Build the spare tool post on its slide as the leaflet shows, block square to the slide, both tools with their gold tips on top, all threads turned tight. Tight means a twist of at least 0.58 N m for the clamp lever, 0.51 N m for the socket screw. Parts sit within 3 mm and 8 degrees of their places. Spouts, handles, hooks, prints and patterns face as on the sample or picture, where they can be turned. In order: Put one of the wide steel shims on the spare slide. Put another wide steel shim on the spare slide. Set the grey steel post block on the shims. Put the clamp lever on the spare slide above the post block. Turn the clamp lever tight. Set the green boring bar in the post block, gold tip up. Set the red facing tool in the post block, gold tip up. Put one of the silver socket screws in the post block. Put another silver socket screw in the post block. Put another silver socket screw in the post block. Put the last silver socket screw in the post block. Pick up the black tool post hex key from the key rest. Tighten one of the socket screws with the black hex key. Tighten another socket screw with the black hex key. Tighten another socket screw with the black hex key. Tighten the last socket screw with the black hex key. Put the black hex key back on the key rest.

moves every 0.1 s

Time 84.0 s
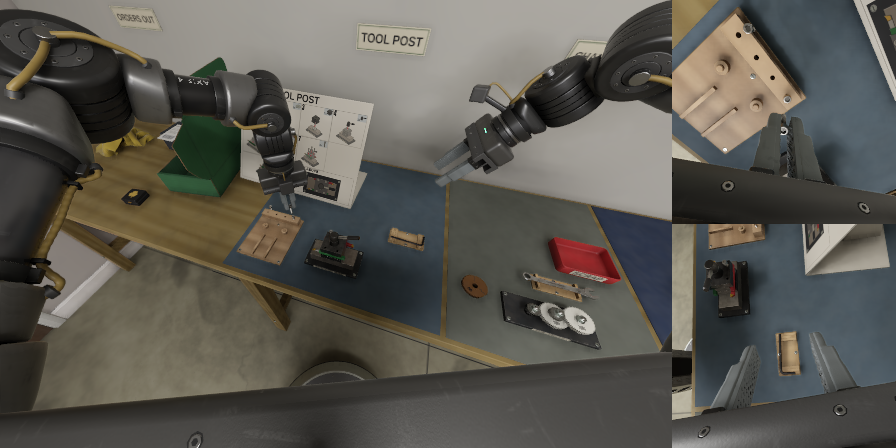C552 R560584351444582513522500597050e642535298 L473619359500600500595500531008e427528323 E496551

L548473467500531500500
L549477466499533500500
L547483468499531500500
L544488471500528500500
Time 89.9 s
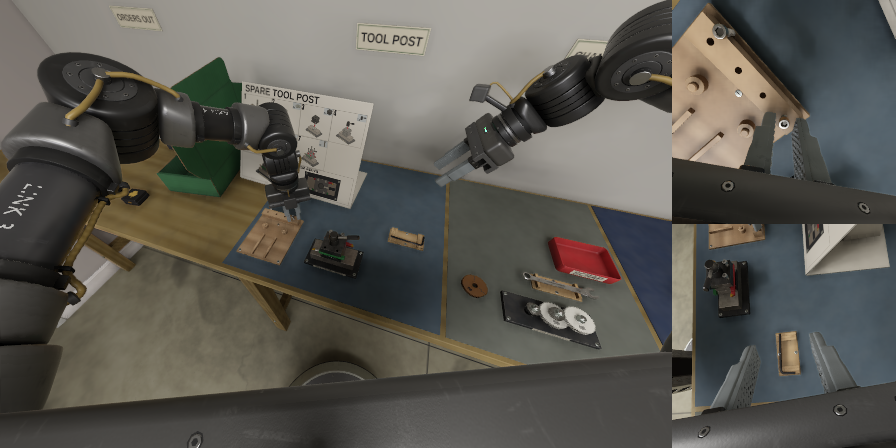C552 R560584351444582513522500597050e642535298 L471635362500600500596500530011e429538325 E496551

hold
hold
hold
L500493500
L500486500
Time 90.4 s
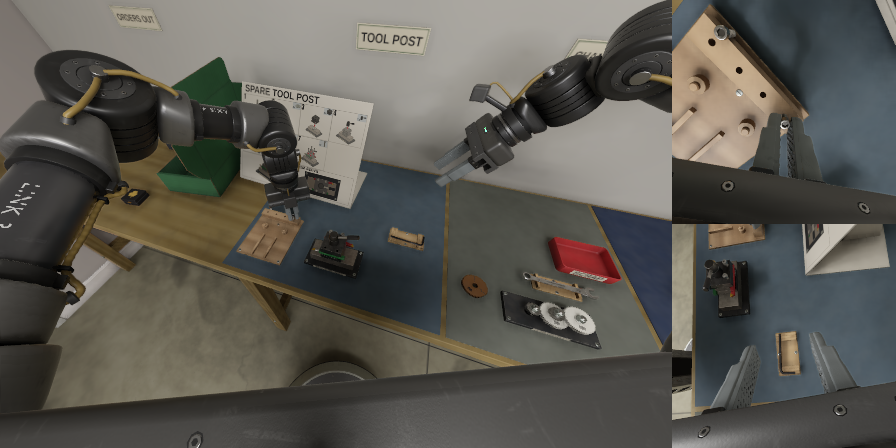C552 R560584351444582513522500597050e642535297 L471633362500600500596500530009e429537325 E496551

L500482500
L499483497
L493483487500502500500
L488484473500504500500e476481492
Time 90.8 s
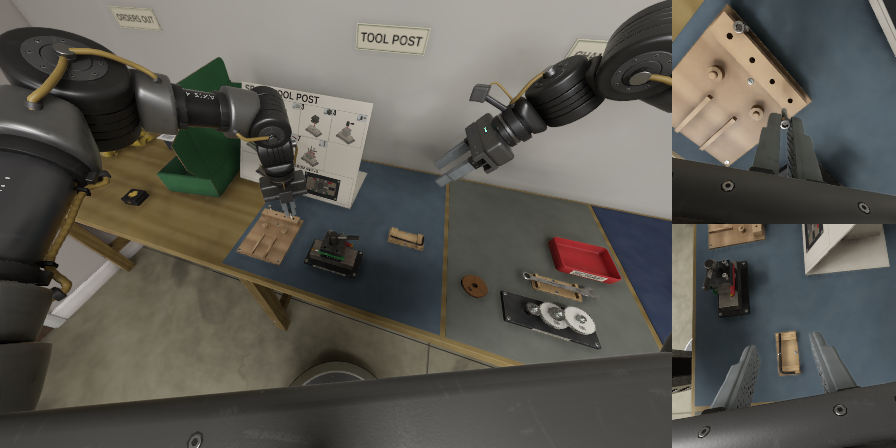C552 R560584351444582513522500597050e642535297 L469626358500600500596500528008e426532324 E496551

L494480458500507500500e475475489
L506476446499510500500
L521476443499513500500
L533479446499515500500
